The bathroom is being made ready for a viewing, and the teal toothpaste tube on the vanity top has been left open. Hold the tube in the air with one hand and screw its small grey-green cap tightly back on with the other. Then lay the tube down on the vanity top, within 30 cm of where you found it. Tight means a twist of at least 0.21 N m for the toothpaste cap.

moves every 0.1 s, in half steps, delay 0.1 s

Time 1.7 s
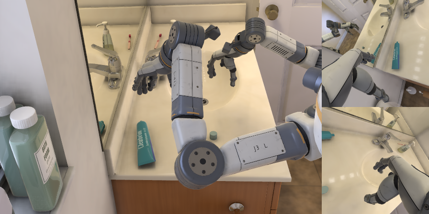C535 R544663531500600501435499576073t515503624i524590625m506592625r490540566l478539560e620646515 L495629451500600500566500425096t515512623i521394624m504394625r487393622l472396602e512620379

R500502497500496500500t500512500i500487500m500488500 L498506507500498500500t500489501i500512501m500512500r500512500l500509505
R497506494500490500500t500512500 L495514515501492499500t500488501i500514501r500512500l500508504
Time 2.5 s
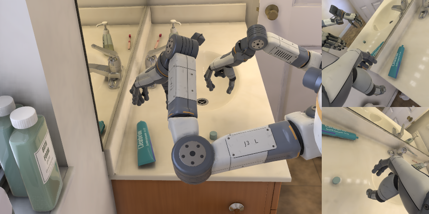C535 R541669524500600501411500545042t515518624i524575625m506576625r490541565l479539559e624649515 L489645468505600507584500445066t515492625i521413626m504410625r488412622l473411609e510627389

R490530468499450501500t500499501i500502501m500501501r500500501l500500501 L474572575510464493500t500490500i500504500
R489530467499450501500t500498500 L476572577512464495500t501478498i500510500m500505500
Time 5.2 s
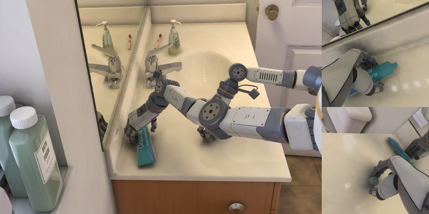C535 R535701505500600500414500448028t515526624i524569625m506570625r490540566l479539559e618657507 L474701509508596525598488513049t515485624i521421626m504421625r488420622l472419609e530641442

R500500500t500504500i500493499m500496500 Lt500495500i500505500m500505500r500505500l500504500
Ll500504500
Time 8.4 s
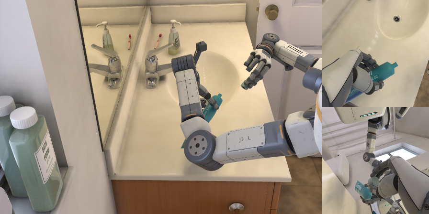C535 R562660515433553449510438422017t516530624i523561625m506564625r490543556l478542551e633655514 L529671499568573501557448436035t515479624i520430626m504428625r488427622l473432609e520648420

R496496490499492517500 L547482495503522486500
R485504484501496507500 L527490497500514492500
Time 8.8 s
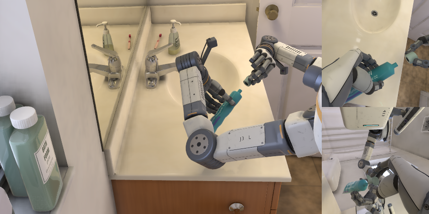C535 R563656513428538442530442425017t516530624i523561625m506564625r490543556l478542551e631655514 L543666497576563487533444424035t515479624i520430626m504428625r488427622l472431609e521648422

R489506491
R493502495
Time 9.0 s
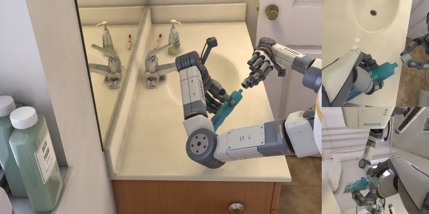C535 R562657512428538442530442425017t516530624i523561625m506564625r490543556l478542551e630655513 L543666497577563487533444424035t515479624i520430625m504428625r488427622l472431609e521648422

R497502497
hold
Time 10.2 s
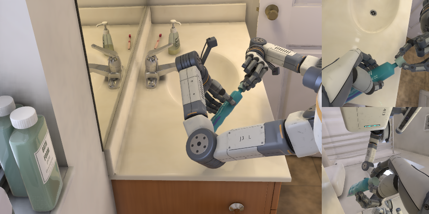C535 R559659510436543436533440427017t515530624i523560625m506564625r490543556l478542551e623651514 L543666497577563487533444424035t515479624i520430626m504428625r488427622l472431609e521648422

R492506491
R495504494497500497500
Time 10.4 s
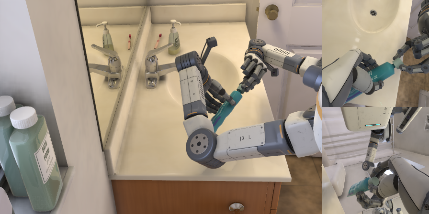C535 R558659509436543436533440427017t515530624i523560625m506564625r490543556l478542551e623652513 L543666497577563487533444424035t515479624i520430625m504428625r488427622l472431609e521648422

R497502497489506488500
R497500497481514479500
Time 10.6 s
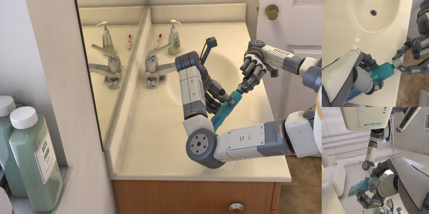C535 R557660508436543436531438428017t515530624i523560625m506564625r490543556l478542551e623652513 L542666497577563487533444424035t514479624i520430625m503428626r488427622l472431609e521648422

R499500499469522469500t501512496i500496499m499493497e537530493
R500498497459528459500
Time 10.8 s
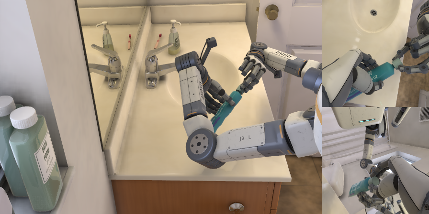C535 R557660508436543437520430432017t514530624i523560625m506564625r490543556l478542551e625654512 L542666497577563487533444424035t514479624i520430625m503428626r488427622l472431609e521648422

R500498497454530453500
R500498497450534451500
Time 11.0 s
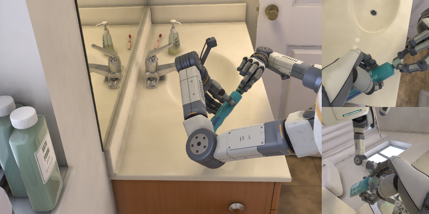C535 R557660508436544437506421440017t515530624i524560625m506564625r490543556l478542551e630658511 L542666497577563487533444424035t514479624i520430625m503428626r488427622l472431609e521648422

R499500499450534451500
R499500499451532453500e573526482
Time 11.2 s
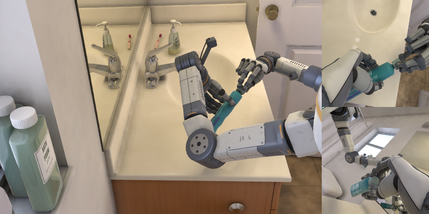C535 R557660508436544436478411461017t515530624i524560625m505564625r490543556l478542551e637663509 L542666497577563487533444424035t514479624i520430625m503428626r488427622l472431609e521648422

R499498499452530454500
R499500499455530454500
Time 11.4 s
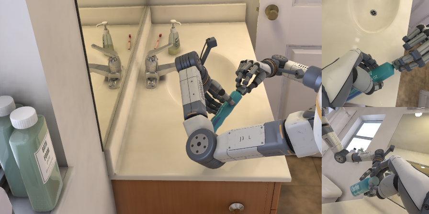C535 R557659508437543436458411481017t515530624i524560625m505564625r490543556l478542551e645666507 L542666497577563487533444424035t514479624i520430625m503428626r488427622l472431609e521648422

R499500499459530459500
R499500499459528459500 Lt503465488i501520494m501512496r500506498
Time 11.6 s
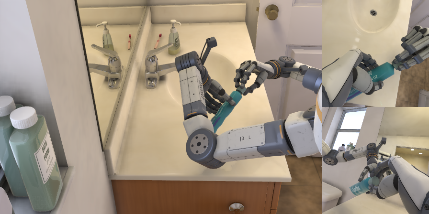C535 R557659508437544436443418500017t515530624i524560625m505564625r490543556l478542551e652667505 L542666497577563487533444424035t514479624i520430625m503428626r488427622l472431609e521648422

R497500500461526460500
R497500500462526462500e552464518 L501498501
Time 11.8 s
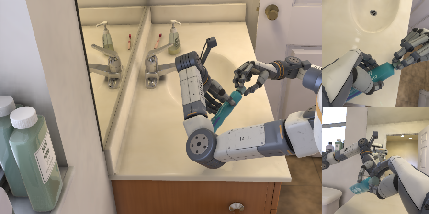C535 R557659508437543436432429519017t514530624i524560625m505564625r490543556l478542551e659666505 L542666497577563487533444424035t514479624i521430626m504428626r488427622l472431609e521648422

R497502500463526463500
R497502500463524463500
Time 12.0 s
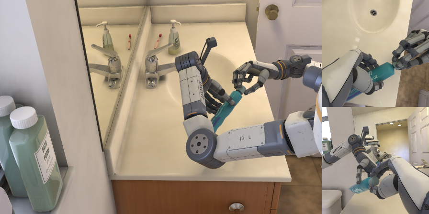C535 R557659508436543436426443535017t514530624i524560625m505564625r490543556l478542551e665662507 L542666497577563487533444424035t514479624i522430626m504428626r488427621l472431609e521648422

R497502500463524463500
R497502500468522465500t502512497i499495499
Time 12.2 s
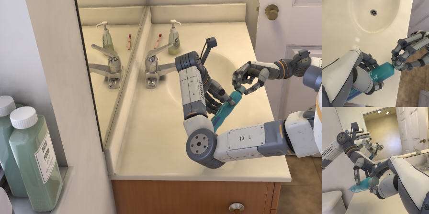C535 R557659508436543436423459549017t514530624i524560625m505564625r490543556l478542551e669656510 L542666497577563487533444424035t514479624i522430626m504428626r487427621l472431609e521648422

R500502500472520469500
R499502501476516473500
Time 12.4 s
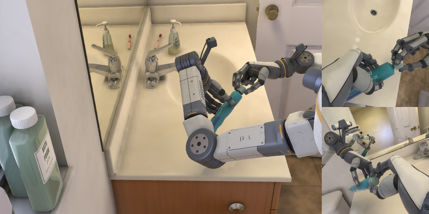C535 R557659508436543436423474559017t515530624i524560625m505563624r490543556l478542551e672647515 L542666497577563487533444424035t514479624i522430626m504428626r487427621l472431609e521648422

R499502501478514476500e496430528
R500502500478514476500
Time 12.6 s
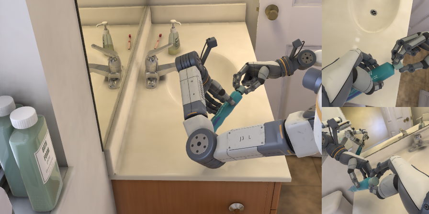C535 R557659508436543436425487565017t515530624i524560625m505563624r490543556l478542551e672639518 L542666497577563487533444424035t515479624i522430626m504428626r487427621l472431609e521648422

R500502500474518472500e495482507
R496502501469522466500
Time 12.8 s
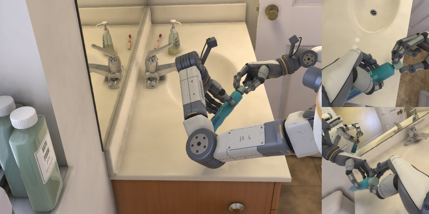C535 R557659508436543436428499570017t515530624i524560625m505563624r490543556l478542551e672633520 L543666497577563487533444424035t514479624i522430626m504428626r487427621l472431609e521648422

R497502503465524462500
R497502503458528457500
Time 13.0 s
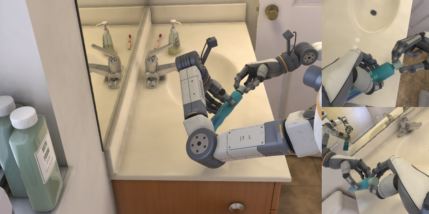C535 R557659508436543436436517575017t515530624i524560625m505563624r490543556l478542551e671633521 L543666497577563487533444424035t515479624i522430626m504428626r487427621l472431609e521648422

R497502503451534450500
R496502501444538442500
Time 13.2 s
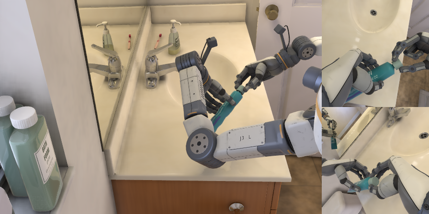C535 R556659508436543436449539577017t515530624i524560625m505563624r490543556l478542551e669632522 L543666497577563487533444424035t515479624i522430626m504428626r487427621l472431609e521648422

R497502500440540438500
R499502501438542435500e428474520
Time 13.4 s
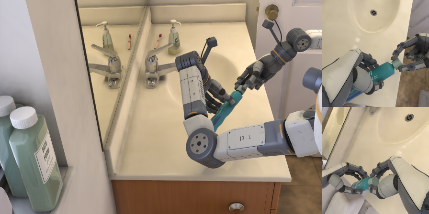C535 R556659509436543436471564572017t515529624i524559625m505563624r490543556l478542551e663631523 L543666497577563487533444424035t515479624i522430626m504428626r487427621l472431609e521648422

R499502501435544432500
R500502500435542432500
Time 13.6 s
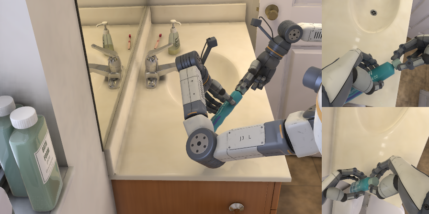C535 R556659509435543437500583556017t515529624i524559625m505563624r490543556l478542551e656629525 L543666497577563487533444424035t516479624i522430626m504428626r487427621l472431609e521648422

R500500497440538438500
R499500499451532450500
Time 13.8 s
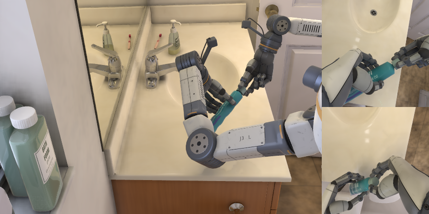C535 R556660509436543437521589539017t515529624i524559625m505563625r490543556l478542551e648627527 L543666497577563487533444424035t516479624i522430626m504428626r487427621l472431609e521648422

R499500499466522466500t503513496
R499498499482510484500
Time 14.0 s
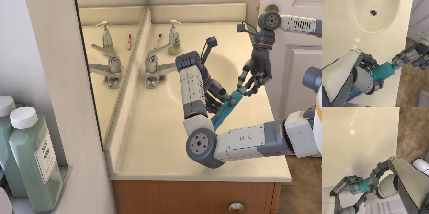C535 R556660509436544437542589518017t514530624i524559625m505563625r490543556l478542551e642626527 L543666497577563487533444424035t516479624i522430626m504428626r487427621l472431609e521648422

hold
hold
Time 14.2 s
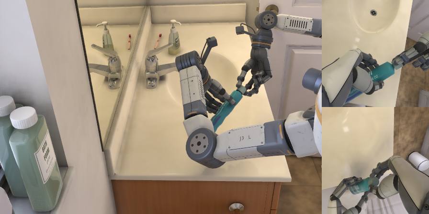C535 R556660509436543437549586509017t515530624i524559625m505563625r490543556l478542551e640626527 L543666497577563487533444424035t516479624i522430626m504428626r487427621l472431609e521648422

hold
R499500499499500499500t502508498i499497499m500496499
Rt500501500i500499500m500499500
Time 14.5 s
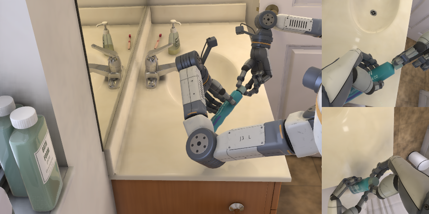C535 R556659509436543436549587509017t515530624i524559625m505563625r490543556l478542551e640626526 L543666497577563487533444424035t516479624i522430626m504428626r487427621l472431609e521648422

Rt500498500i500502500m500502500
Rt500497500i500504500m500504500
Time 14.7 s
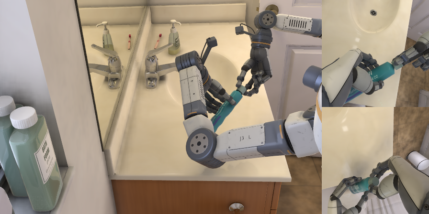C535 R556659509436543436550586509018t515529624i524560625m505564625r490543556l478542551e639626526 L543666497577563487533444424035t516479624i522430626m504428626r487427621l472431609e521648422

Rt501496500i500505500m500504500
hold
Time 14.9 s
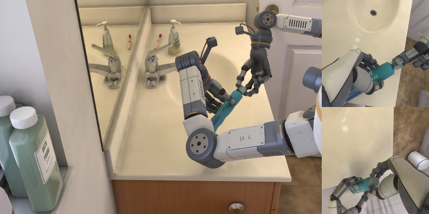C535 R556659509436543436550586509021t514527624i524561625m505565625r490543556l478542551e639626526 L543666497577563487533444424035t516479624i522430626m504428626r488427621l472431609e521648422

Rt500499500i500505500r500498502l500499502
Ri500504500r500499504l500499503
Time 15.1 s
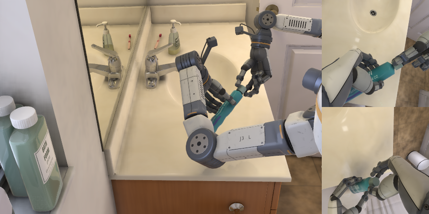C535 R556660509436543436550586509026t515525624i524564625m505568625r490543556l478542551e639626526 L543666497577563487533444424035t515479624i522430626m504428626r488427621l472431609e521648422

R501500499m501501500r500498507l501498506
R504498496l500499504
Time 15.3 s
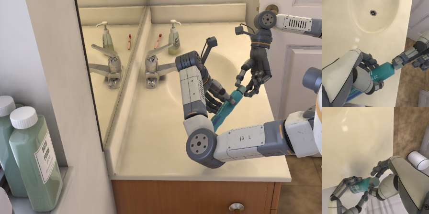C535 R556660509436543436550586509028t515525624i524566625m505568625r490542557l478541552e639626526 L543666497577563487533444424035t515479624i522430626m504428626r488427621l472431609e521648422

R504496496t500504500i500495500m501495500r500498506l501499505
Rm500495500r500499504
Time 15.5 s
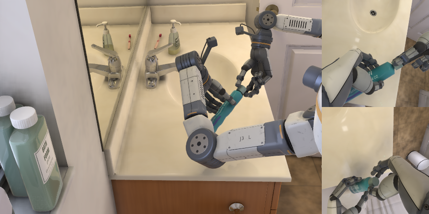C535 R556659508436543436550586509029t515525624i524568625m506569625r490541562l478540556e640626526 L543666497577563487533444424035t515479624i522430626m504428626r488427621l472431609e521648422

Rt500504500i499495500m500495500
Rt500503500i499495500m500495500
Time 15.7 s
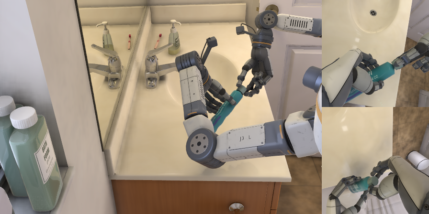C535 R557659508436543436550586509022t515528624i524564625m506565625r490540565l479539559e640626527 L543666497577563487533444424035t516479624i522430626m504428626r488427621l472431609e521648422

Rt500499500i500497500m500495500
Rt500503499i500498499m500499499
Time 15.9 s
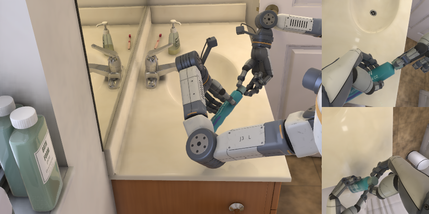C535 R557659508436543436550586509020t515528624i524563626m506563626r490540566l479539559e640626527 L543666497577563487533444424035t515479624i522430626m504428626r488427621l472431609e521648422

Rt501510497i499497498m500498498r500500498l500500498
Rt501516496i499495498m500496497r500500497
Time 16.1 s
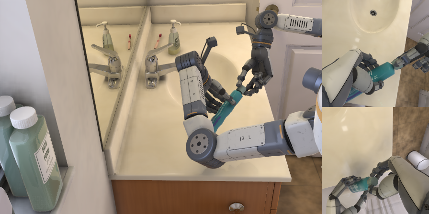C535 R557659508436543436550586509020t515527624i524562626m506562626r490540566l479539559e640626527 L543666497577563487533444424035t515479624i522430625m504428626r488427621l472431609e521648422

Ri499494498r500500497l501500497
Rt501513497i499493498m499494498r500500497
